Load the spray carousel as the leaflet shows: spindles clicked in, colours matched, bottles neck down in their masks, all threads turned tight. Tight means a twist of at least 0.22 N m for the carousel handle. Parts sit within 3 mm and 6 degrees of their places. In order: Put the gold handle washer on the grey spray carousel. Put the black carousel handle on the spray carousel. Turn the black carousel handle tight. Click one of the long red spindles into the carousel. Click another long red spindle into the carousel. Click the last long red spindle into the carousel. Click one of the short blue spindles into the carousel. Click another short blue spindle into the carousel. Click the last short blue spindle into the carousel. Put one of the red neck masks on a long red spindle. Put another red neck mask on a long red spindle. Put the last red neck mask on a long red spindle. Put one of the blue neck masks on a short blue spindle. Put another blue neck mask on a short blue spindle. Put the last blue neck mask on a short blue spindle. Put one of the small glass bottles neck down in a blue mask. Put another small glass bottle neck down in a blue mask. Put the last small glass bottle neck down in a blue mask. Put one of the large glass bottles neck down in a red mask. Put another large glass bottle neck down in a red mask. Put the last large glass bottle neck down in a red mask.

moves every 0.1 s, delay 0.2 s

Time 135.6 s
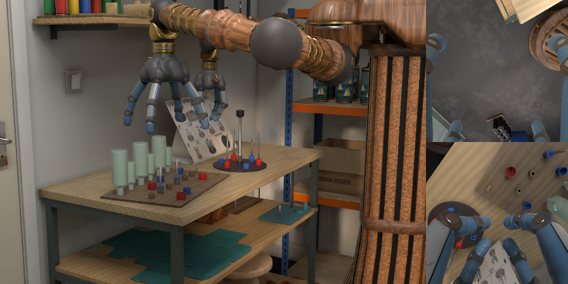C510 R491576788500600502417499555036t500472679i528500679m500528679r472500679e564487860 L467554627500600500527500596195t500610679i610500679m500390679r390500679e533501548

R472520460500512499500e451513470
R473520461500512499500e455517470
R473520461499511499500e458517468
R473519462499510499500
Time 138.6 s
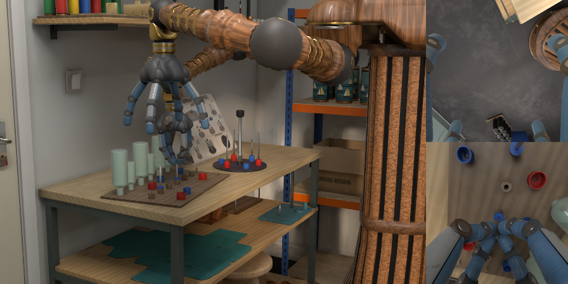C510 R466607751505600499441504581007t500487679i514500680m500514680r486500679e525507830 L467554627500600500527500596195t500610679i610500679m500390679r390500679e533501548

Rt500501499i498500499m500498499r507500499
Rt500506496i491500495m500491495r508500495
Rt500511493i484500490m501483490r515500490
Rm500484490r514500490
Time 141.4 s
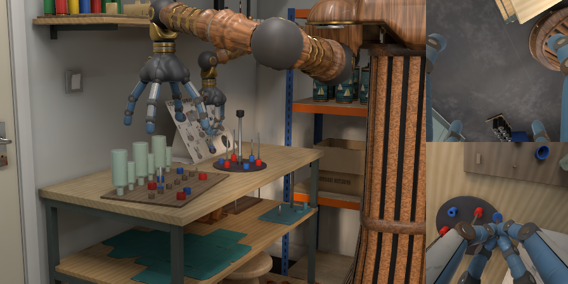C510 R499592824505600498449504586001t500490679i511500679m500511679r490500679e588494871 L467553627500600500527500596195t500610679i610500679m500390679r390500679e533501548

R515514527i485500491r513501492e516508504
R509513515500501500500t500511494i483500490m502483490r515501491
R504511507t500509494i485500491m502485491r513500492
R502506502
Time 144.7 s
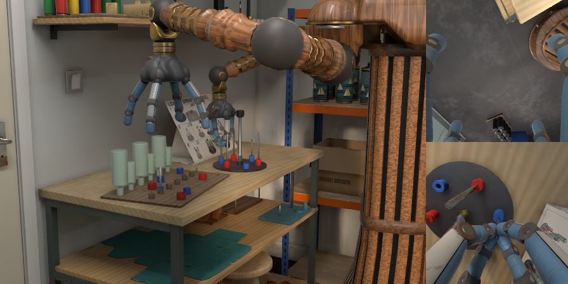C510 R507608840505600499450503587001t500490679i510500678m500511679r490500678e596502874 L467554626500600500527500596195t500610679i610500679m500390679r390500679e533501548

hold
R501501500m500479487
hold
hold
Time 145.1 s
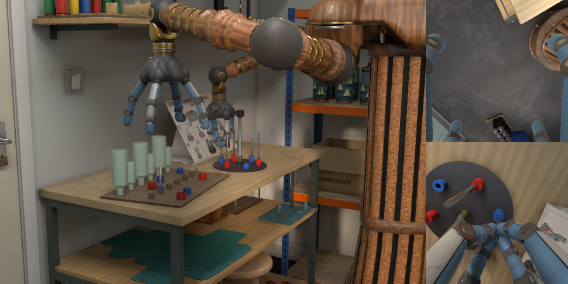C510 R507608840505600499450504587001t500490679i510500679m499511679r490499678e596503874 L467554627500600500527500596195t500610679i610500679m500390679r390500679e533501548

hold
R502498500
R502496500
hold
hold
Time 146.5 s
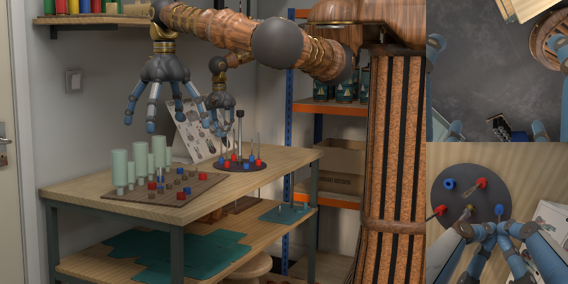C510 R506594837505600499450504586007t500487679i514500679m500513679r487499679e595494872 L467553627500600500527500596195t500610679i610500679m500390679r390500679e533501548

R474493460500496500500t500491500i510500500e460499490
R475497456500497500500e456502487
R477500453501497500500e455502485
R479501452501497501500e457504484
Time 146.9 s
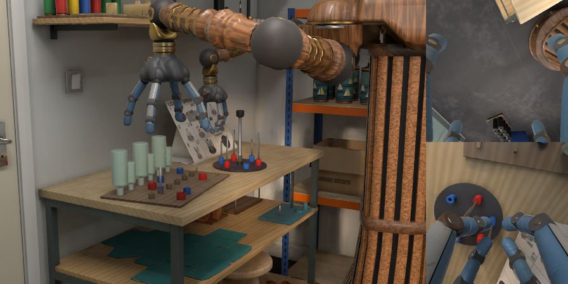C510 R495589822506600499446504584035t500473679i527500679m500527679r473499678e579492868 L467554627500600500527500596195t500610679i610500679m500390679r390500679e533501548

R480502451e458505482
R481502451500498501500e458506480
R481502451500498501500e459505478
R481502450500498501500e459504475
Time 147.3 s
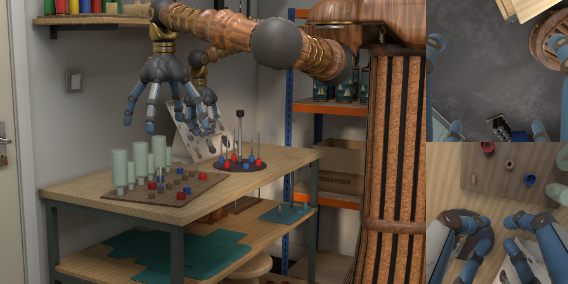C510 R485590801506600501443502582037t500472679i528500679m500528679r472499679e561493860 L467554627500600500527500596195t500610679i610500679m500390679r390500679e533501548

R481502450500498501500e459507473
R481501451500497502500e461506471
R482502451500497502500e462507469
R482502452501498502500e463506466
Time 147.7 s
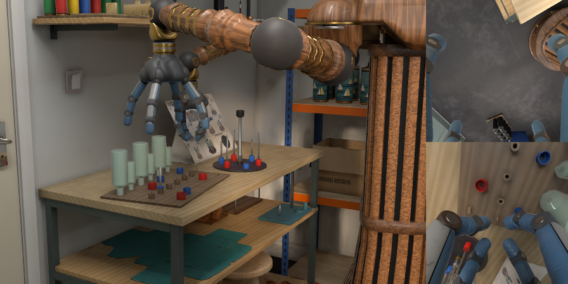C510 R476591779505600502440501580037t500472679i528500679m500528679r472499679e543495848 L467554627500600500527500596195t500610679i610500679m500390679r390500679e533501548

R481502452501498502500e464506464
R481502451500498501500e466509463
R482502451500498501500e468508461
R482503451500497502500e470508459
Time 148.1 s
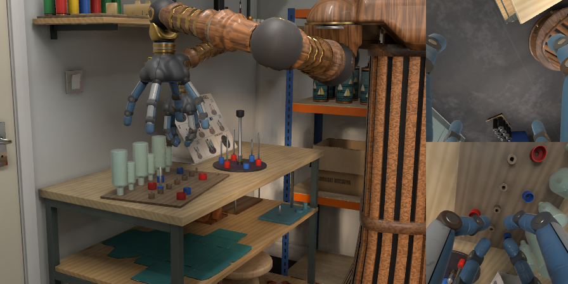C510 R468592757503600504437499578037t500472679i528500679m500528679r472499679e527497832 L467554626500600500527500596195t500610679i610500679m500390679r390500679e533501548

R482502452501497502500e472507457
R482502453501498502500e474509456
R484502457e479508460
R487502464500499502500e484506466
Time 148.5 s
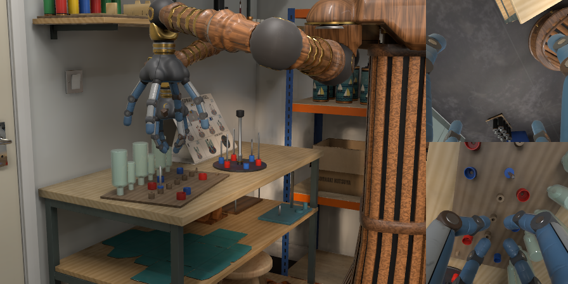C510 R459594735502600505435497576037t500472679i528500679m500528679r472499679e515500813 L467554627500600500527500596195t500610679i610500679m500390679r390500679e533501548

R492501476
R496500485499499501500
R499499494
R500499499
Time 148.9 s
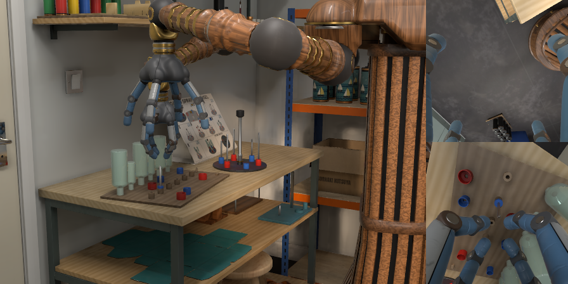C510 R454595721501600506434496575037t500472679i528500679m500528679r472499679e510502802 L467554626500600500527500596195t500610679i610500679m500390679r390500679e533501548

hold
hold
hold
hold
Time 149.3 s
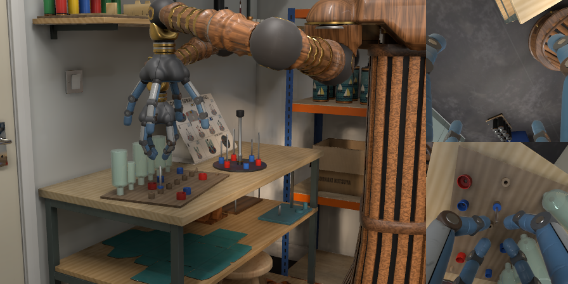C510 R453595720501600505433497574037t500472679i528500679m500528679r472499679e510502802 L467554627500600500527500596195t500610679i610500679m500390679r390500679e533501548

R502499502
hold
hold
R501499501
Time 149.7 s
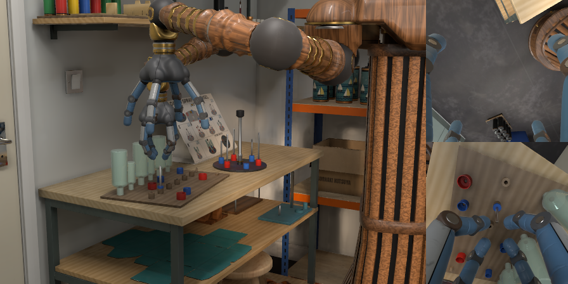C510 R453595720501600505433497574037t500472679i528500679m500528679r472499679e510502802 L467554627500600500527500596195t500610679i610500679m500390679r390500679e533501548

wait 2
R501502501t500505500i495500500m500495500r504501500
R502507501
R502513501t500505500i495500500m500495500r505500500
R501517501t500505500i494500500m500495500r505500500
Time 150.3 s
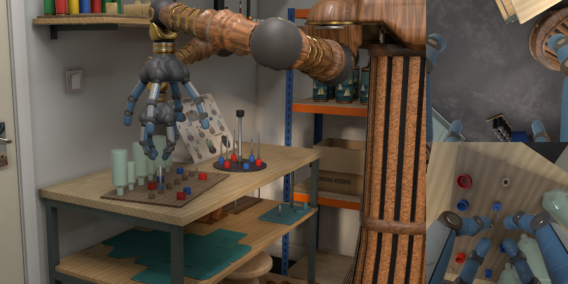C510 R453596720501600505433497574030t500475679i525500679m500525679r474500679e510503802 L467554627500600500527500596195t500610679i610500679m500390679r390500679e533501548

R501519501t500505500i495500500m500495500r505500500e497511495
R502518501t500505500i494500500m500495500r505500500e497507494
R502513500t500505500i494500500m500494500r505500500e498508496
R502507500500500501500t500505500i494500500m500494500r505500500
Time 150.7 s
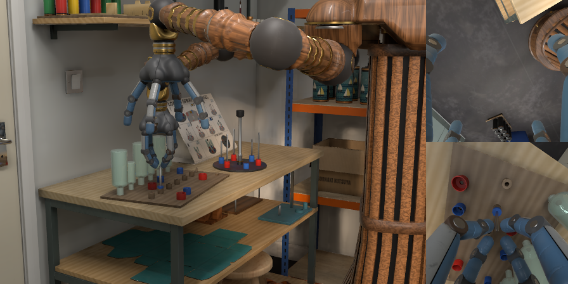C510 R453605721501600505433497574019t500481679i519500679m500520679r480500679e509507801 L467554627500600500527500596195t500610679i610500679m500390679r390500679e533501548

R501503501t500505500i494500500m500494500r505500500
R501500501t500506500i494500500m500494500r506500500
Rt500506499i493500499m500494499r506500499
Rt500506499i493500499m500493499r506500499
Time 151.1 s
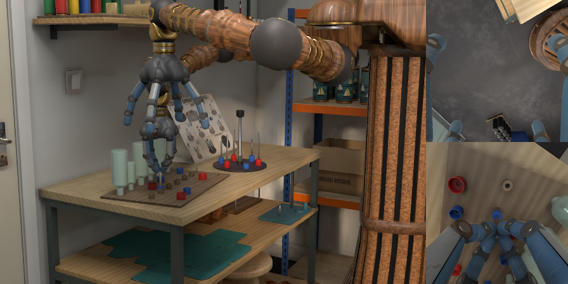C510 R453607721500600505433496574006t500487679i513500680m500514680r485500679e509508801 L467554627500600500527500596195t500610679i610500679m500390679r390500679e533501548

Rt500501499i497500499m500498499r506500499
Rt500504498i493500496m500493496r506500497
Rt500510494i485500491m500486491r513500492
Rt500515491i479500486m500479487r519500487
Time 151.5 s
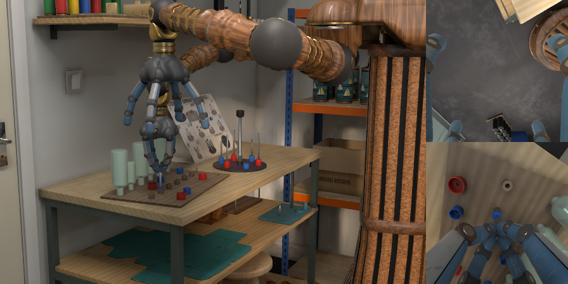C510 R453607720500600505433496574003t500489680i511500681m500512680r488500680e509508801 L467554627500600500527500596195t500610679i610500679m500390679r390500679e533501548

Rt500511494i484500490m501485491r514500491
Rt500510494r513500492
Ri485500491
R502495501
R502491501
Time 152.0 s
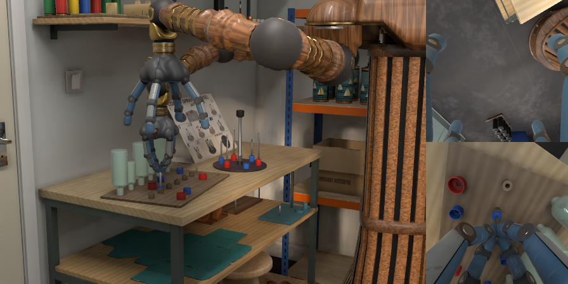C510 R453607720500600505433496574001t500490679i510500680m500511679r489500679e509508801 L467554627500600500527500596195t500610679i610500679m500390679r390500679e533501548

R502484502
R504479505
R509477512500499500500
R516477519e509484518
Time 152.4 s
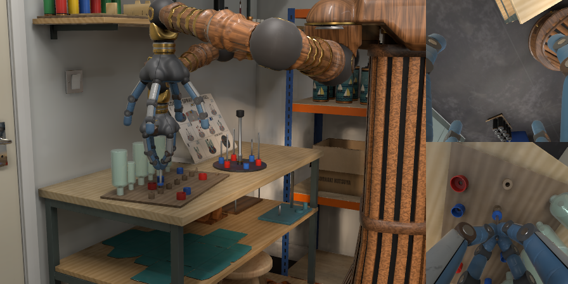C510 R454602721500600505433496574001t500490679i510500680m500511679r489500679e510505803 L467554627500600500527500596195t500610679i610500679m500390679r390500679e533501548

R523481528500499499500i484500490m501484490r514500491e514484527
R528486535500498499500t500511494i483500490m501483490r515500491e518487533
R531490539500497499500t500512492i481500488m501481488r517500489e523490539
R532492541500497499500t500514492i479500487m501480487r519500488e525493539
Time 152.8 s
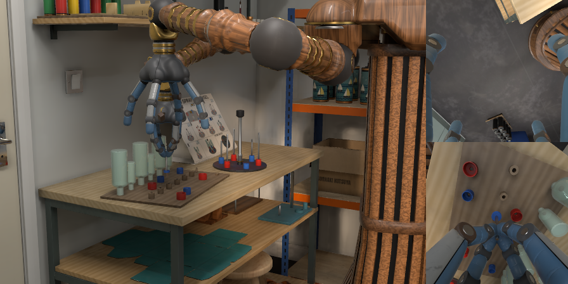C510 R461593731500600505432496573001t500490679i510500679m500511679r489500679e517498816 L467554627500600500527500596195t500610679i610500679m500390679r390500679e533501548

R532495542500497499500e527493538
R533496542500497498500e529494537
R533497542500496498500e532494537
R533497542500496499500e534495535
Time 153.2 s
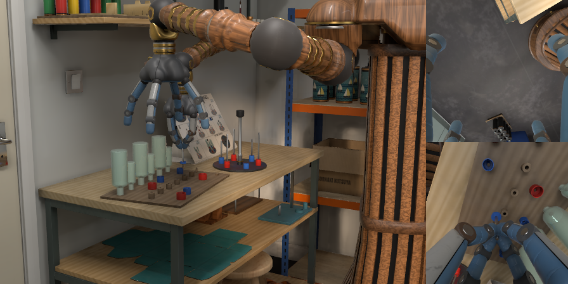C510 R475590748500600505428496570001t500490679i510500679m500511679r489500679e529494834 L467554627500600500527500596195t500610679i610500679m500390679r390500679e533501548

R533498541500496499500e536495534
R534498541500497498500e537497532
R534499542500497498500e540497531
R533500542500496499500e542496528
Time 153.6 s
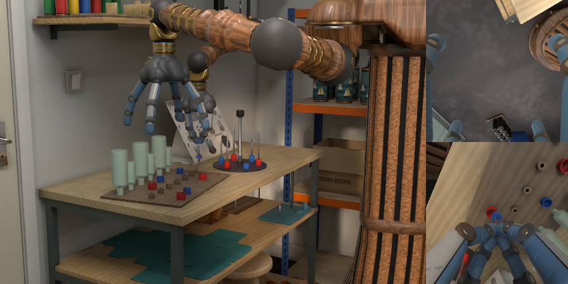C510 R489589766500600505424497565001t500490679i510500679m500511679r489500679e546491849 L467554627500600500527500596195t500610679i610500679m500390679r390500679e533501548

R533500541500495499500e544495526
R534500540500496499500e546498525
R534501541500496499500e547498522
R534502541500496499500e549497519
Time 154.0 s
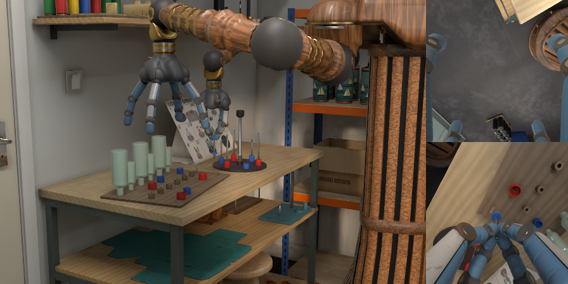C510 R503589784501600504420498560001t500490679i510500679m500511679r489500679e567489862 L467554627500600500527500596195t500610679i610500679m500390679r390500679e533501548

R535503539500496499500e551496517
R536504537501496500500
R535508535501496501500
R533512532501496501500
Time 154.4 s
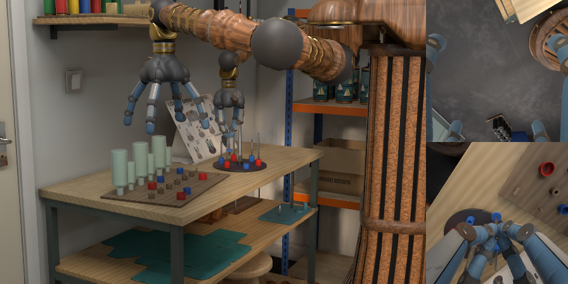C510 R517591802501600504417498555001t500490679i510500679m500511679r489500679e591488870 L467554627500600500527500596195t500610679i610500679m500390679r390500679e533501548

R527514525501497501500e535504505
R520515517501498500500
R511514509501499500500
R505511503t500512493i482499489m501483490r515500491
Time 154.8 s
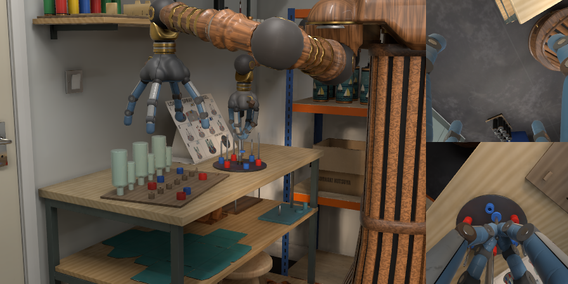C510 R530596814498600505414496551001t500490679i510500679m500511679r489500679e608490873 L467553627500600500527500596195t500610679i610500679m500390679r390500679e533501548

R502506501t500513492i480499488m501481489r517500490
Rt500510494i485499491m501486492r513500493
hold
hold
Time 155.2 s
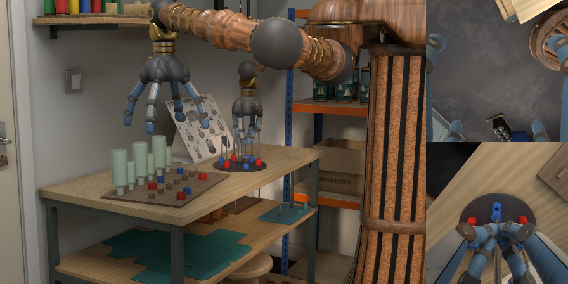C510 R532601816498600505414496550001t500490679i510500680m500511679r489500679e609492873 L467554627500600500527500596195t500610679i610500679m500390679r390500679e533501548

Ri485500491r513500492
hold
R501499499
hold
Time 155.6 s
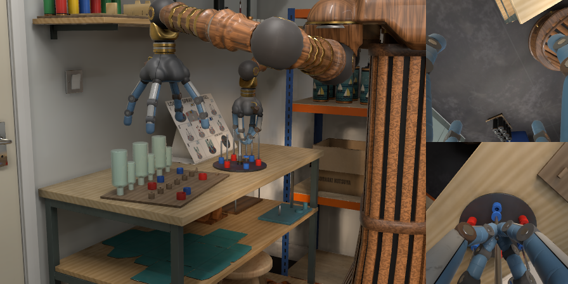C510 R532600816498600505414496550001t500490679i510500680m500511679r489500679e609492873 L467554627500600500527500596195t500610679i610500679m500390679r390500679e533501548

hold
R501500500
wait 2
R501501499
R501502498
R501503498
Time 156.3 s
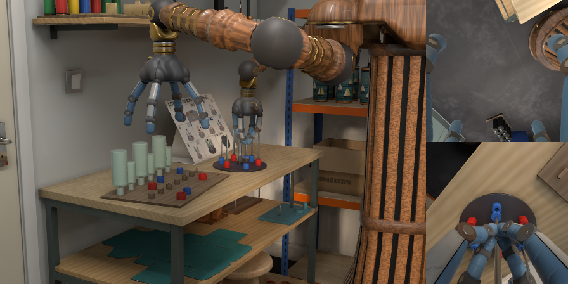C510 R532600816498600505414496550001t500490679i510500680m500511679r489500679e608492873 L467554627500600500527500596195t500610679i610500679m500390679r390500679e533501548

R501504498
R501505499
R500505500
R501505501
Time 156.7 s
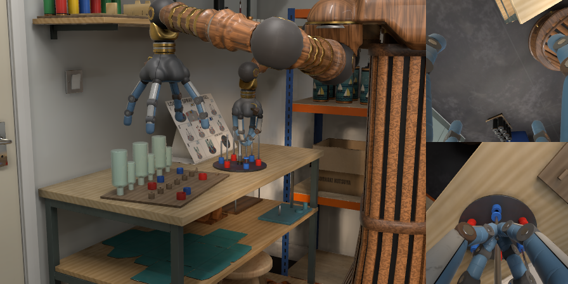C510 R532602815499600505414496550001t500490679i510500680m500511679r489500679e607494874 L467554627500600500527500596195t500610679i610500679m500390679r390500679e533501548

R502505501
R502505501
R501504501
R501504501
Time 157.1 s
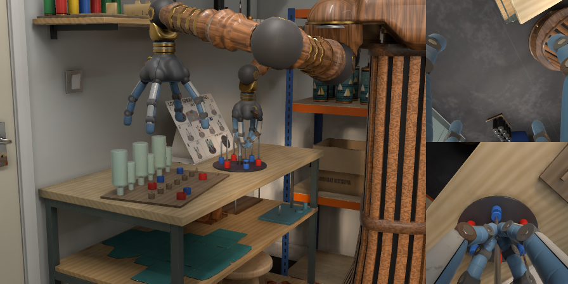C510 R532605815499600505414496550001t500490679i510500680m500511679r489500679e607496874 L467554627500600500527500596195t500610679i610500679m500390679r390500679e533501548

R501505501
R501505501
R501505500e496502500
R501507500t500511493i483499489m501484490r515500491e495503500
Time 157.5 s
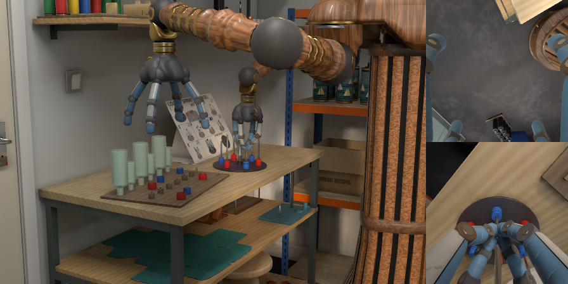C510 R532607816498600505414496550001t500490679i510500679m500511679r489500679e607497874 L467554627500600500527500596195t500610679i610500679m500390679r390500679e533501548

R501509501t500513492i481499488m501482488r516500490
R501510501t500514492i480499487m502480488r518500489
R501499501i480500487m501480487r519500488
R501499501t500513492m501480488
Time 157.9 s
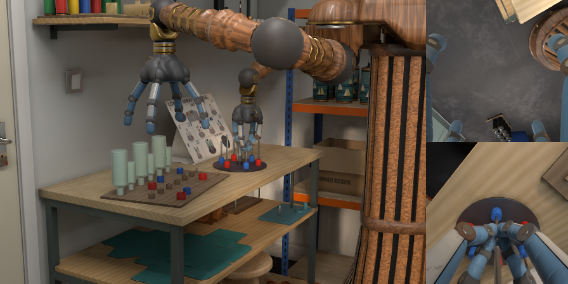C510 R532608816498600506414496550001t500491678i509500679m499511678r489500678e606497874 L467554626500600500527500596195t500610679i610500679m500390679r390500679e533501548

hold
hold
hold
hold
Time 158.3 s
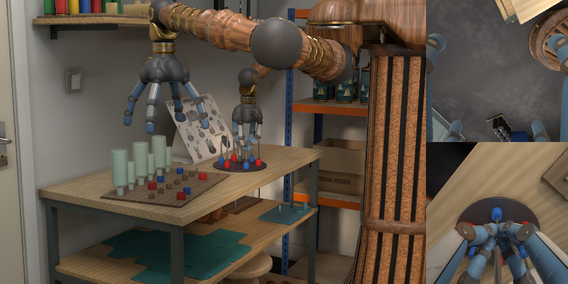C510 R532608816499600505414496550001t500490679i509500679m499511679r489500678e607497874 L467554627500600500527500596195t500610679i610500679m500390679r390500679e533501548

R501498500
R501496500
R501496500
R501496500
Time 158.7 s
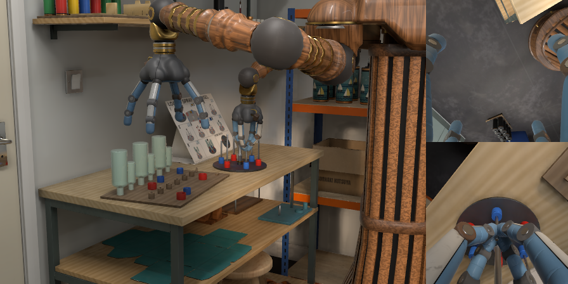C510 R532607816499600505414496550001t500490679i509500679m499511679r489500679e607497874 L467554627500600500527500596195t500610679i610500679m500390679r390500679e533501548

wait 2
R501492500t500507496i489500494m500490494r510500494
R501487500t500499500i499500500m500499500r501500500
R501477500i501500500m500501500r499500500
R500470498t500499500i501500499m500502500r498500500e502478496
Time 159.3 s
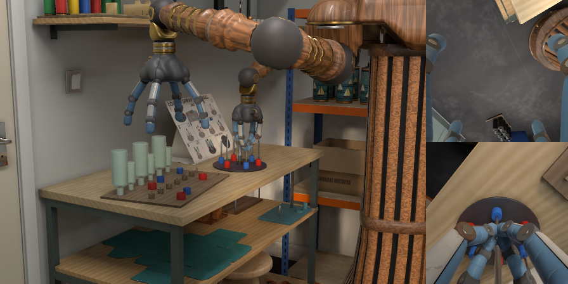C510 R532606816499600505414496550002t500489679i510500679m499511679r488500679e608496874 L467553627500600500527500596195t500610679i610500679m500390679r390500679e533501548

R498469492500501499500t500497500i504500499m500504500r496500500e494478495
R493472486500502498500t500492500i509500500m500509500r491500500e482482494
R487479476500503496500t500485501i514500500m500513500r486500500e465488494
R482487466499504495500t500483500i517500500m500517500r483500500e449494491
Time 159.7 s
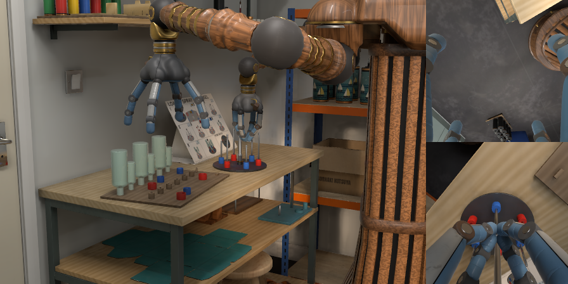C510 R531594814499600506414496551007t500487679i513500679m499514679r486500679e606487872 L467553627500600500527500596195t500610679i610500679m500390679r390500679e533501548

R479495458499505495500t500483499i519500500m501518500r481500500
R477501455500505495500t500485499i518500500m501517500r483500500
R476506454500504496500r489500500e433509480
R476509453500504497500e436511477
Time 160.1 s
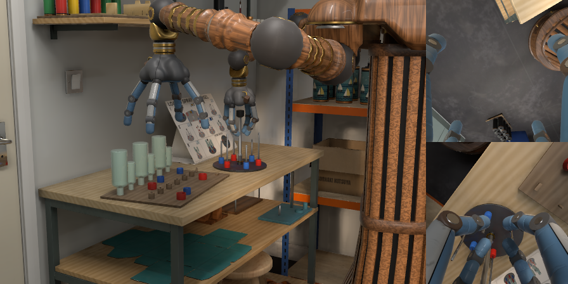C510 R523589798506600505418502556046t500466679i532500678m500532679r467500678e581486867 L467554627500600500527500596195t500610679i610500679m500390679r390500679e533501548

R477510454500503498500m500503500e441513475
R477511455500502499500e445514472
R477512455500502500500e448514469
R476512455500502500500
